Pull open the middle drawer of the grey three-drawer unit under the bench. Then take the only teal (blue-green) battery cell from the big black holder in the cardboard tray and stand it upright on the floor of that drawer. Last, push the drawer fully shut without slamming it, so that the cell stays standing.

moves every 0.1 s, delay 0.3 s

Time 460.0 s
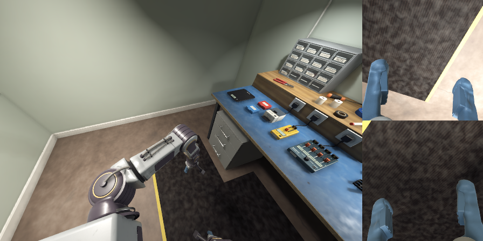C546 R538726244497600504521496598072e536628202 L519709335502600499410501456072e503596319 E572546

hold
E492500
E471502
E440503
E407505
E379506
E360508
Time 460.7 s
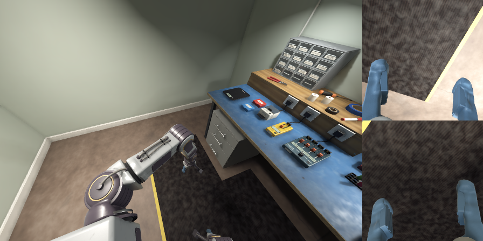C547 R537726246497600504515496599072e538628205 L512709336502600500413501450072e498596319 E568546

E351508
E353508
E366507
E389506
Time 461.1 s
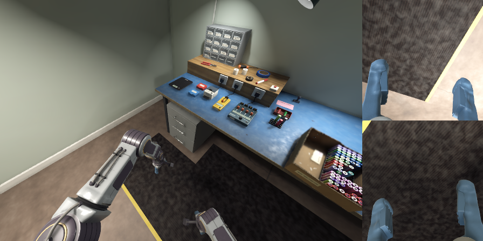C548 R525725262495600502464496593072e547627226 L459708328502600501449501414072e455595306 E539548

E420504
hold
hold
hold
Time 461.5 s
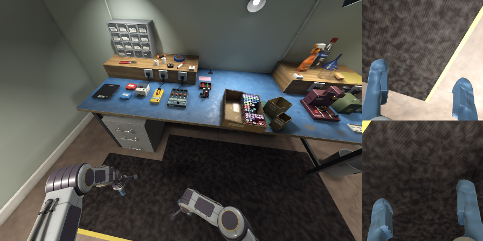C550 R505725270495600499420496560072e542627252 L414708291501600501503501400072e422595270 E506550

hold
hold
hold
hold
hold
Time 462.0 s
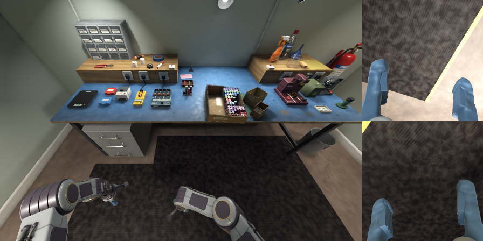C550 R501725270495600499414496551072e540626256 L408707281501600502514501401072e419595261 E500550

B502504500
B506510500
B510516500
B514522500
B518527500
B521532500
B524538499
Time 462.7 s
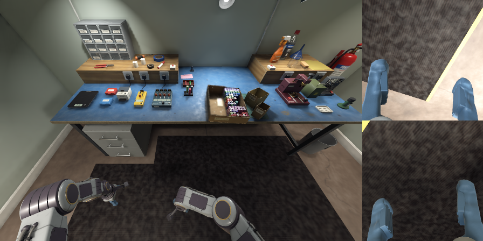C550 R501725270495600499414496551072e540626256 L408708281501600502514501401072e419595261 E500550

B526543499
B529546500
B532550500
B534553499
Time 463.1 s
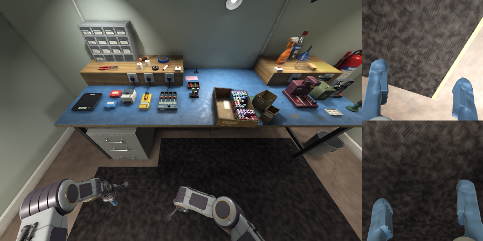C550 R501725270495600499414497551072e540626256 L408708281501600502514501401072e419595261 E500550

B535556499
B537558500
B538560500
B538560500
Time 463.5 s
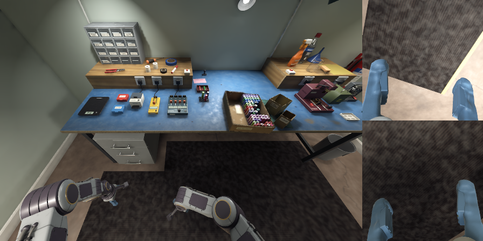C550 R501725270495600499414496551072e540626256 L408708281501600502514501401072e419595261 E500550

B538561499
B539561499
B538560499
B537558500
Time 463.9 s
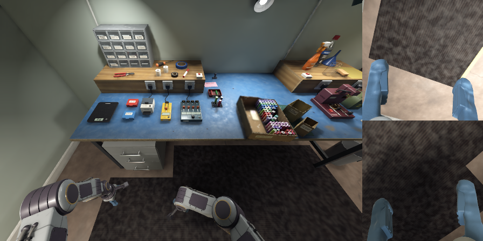C550 R501725270495600499414496551072e540626256 L408707281501600502514501401072e419595261 E500550

B536556500
B534554500
B532551499
B530548499
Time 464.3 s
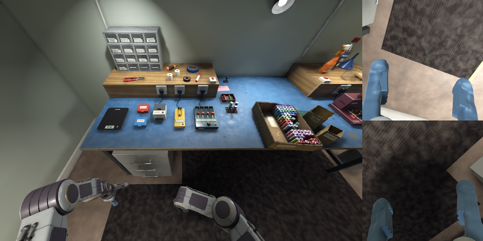C550 R501725270495600499414496551072e540626256 L408707281501600502514501401072e419595261 E500550

B528543500
B525539500
B521534500
B518529500
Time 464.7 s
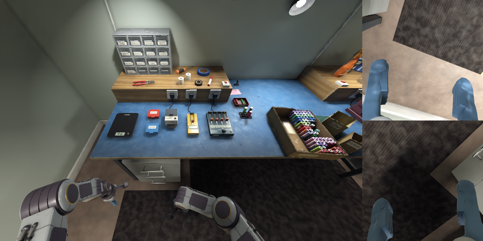C550 R501725270495600499414496551072e540626256 L408707281501600502514501401072e419595261 E500550

B515523500
B511517500
B507511500
B503505500
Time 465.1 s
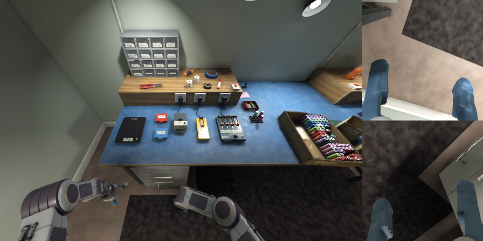C550 R501725270495600499414496551072e540626256 L408707281501600502514501401072e419595261 E500550

hold
hold
hold
hold
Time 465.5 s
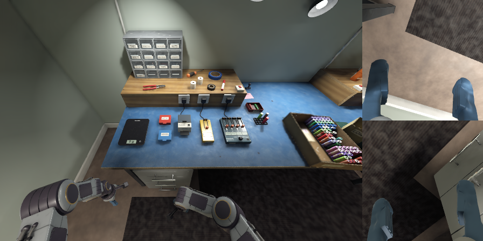C550 R501725270495600499414496551072e540626256 L408707281501600502514501401072e419595261 E500550

hold
R500502500 L500502500
R500506500e500506500 L500506500e500506500
R500512500e500512500 L500512500e500512500
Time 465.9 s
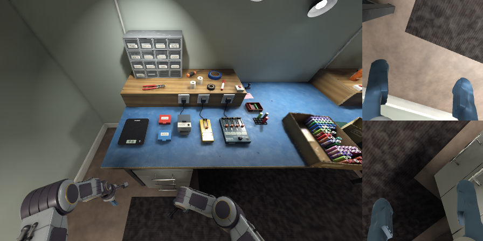C550 R501725270495600499414496551072e540626256 L408707281501600502514501401072e419595261 E500550

R500518499e501518501 L500518500e500518500
R500523500e500523500 L500523500e500523500
R500529500e498528498 L500529500e500529500
R500532500e497530496 L500532500e500532500
